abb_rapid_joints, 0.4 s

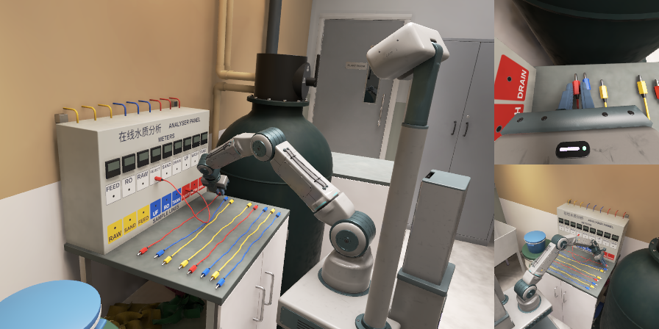R joints -5 50 -13 72 -37 50 92, 733 -163 42, 19 -61 -77, -95 -31 1, 14. Torso joints 446. Base. Camera -224 942 605, 57 -77 -28, -79 -61 7
MoveAbsJ [-5.0,50.0,-13.0,72.4,-37.0,49.9,92.0], vmax, fine, tool0;
g_MoveTo 13.8;
Set_torso [445.8];
Set_base [0.0,0.0,0.0];

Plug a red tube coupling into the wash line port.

MoveAbsJ [-5.3,32.5,-15.6,99.8,-45.9,30.7,87.1], vmax, fine, tool0;
g_MoveTo 0.0;
